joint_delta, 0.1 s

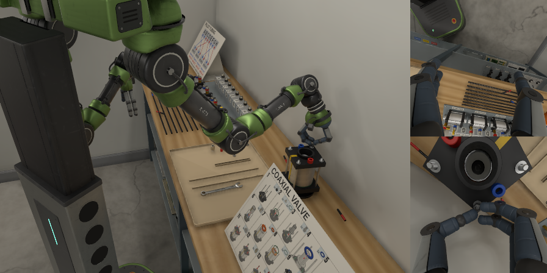R joints 16 33 76 -35 -90 -119, 646 -451 1036, 2 1 -100, -13 99 1, 1, tips 0 -10 130, 12 10 131, -12 5 129. L joints 7 -6 131 -34 -99 -135, 414 320 1041, 0 0 -100, 42 91 0, 126, tips 0 75 145, 12 -74 147, -12 -74 147. Torso joints 735. Base. Camera -461 -785 1780, 66 51 -55, 61 -79 1

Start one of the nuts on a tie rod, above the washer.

R494544421446398682499t500505498i500494497m500500500 L500500500500499500500 B500500500
